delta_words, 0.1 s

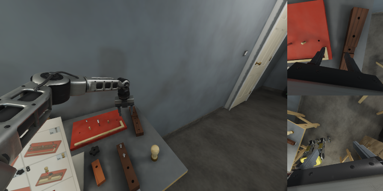R 494 40 31, 0 100 0, 96 0 -29, 110. L -116 407 495, 0 100 0, 98 0 17, 63. Base. Head 17 29. Camera 483, 0 48 88, 100 0 0

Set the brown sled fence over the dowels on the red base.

R right 0 L right 45 down 4 away 11 ccw 4 tipright 1 open 3 B500500500
